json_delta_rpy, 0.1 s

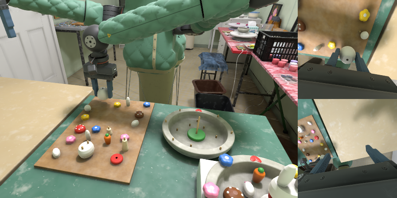R 755 -303 295, 0 0 -100, 0 -100 0, 110. L 624 -51 56, 0 0 -100, 0 -100 0, 46. Camera 1185 274 406, -83 -21 -51, -25 97 1

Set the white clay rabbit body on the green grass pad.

{"right": {"position": {"x": -0.3, "y": 0.3, "z": 0.3}}, "left": {"position": {"x": 5.6, "y": 21.8, "z": 5.3}, "grip": 0.36}}
